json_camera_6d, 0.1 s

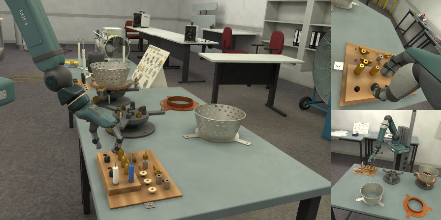R -174 107 873, 3 91 40, 96 8 -26, 36, tips 15 21 125, 24 72 126, 7 73 125. Base. Camera 459, 5 -94 -32
{"arm": {"position": [-0.174, 0.107, 0.873], "rotation": [0.269, -0.395, 0.879, 0.963, 0.084, -0.257], "gripper": 0.036, "thumb": [0.015, 0.021, 0.125], "index": [0.024, 0.072, 0.126], "middle": [0.007, 0.073, 0.125]}, "base": [0.000, 0.000, 0.000]}

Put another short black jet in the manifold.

{"arm": {"position": [-0.174, 0.111, 0.874], "rotation": [0.267, -0.396, 0.879, 0.963, 0.084, -0.255], "gripper": 0.033, "thumb": [0.015, 0.024, 0.125], "index": [0.024, 0.069, 0.126], "middle": [0.007, 0.070, 0.125]}, "base": [0.000, 0.000, 0.000]}
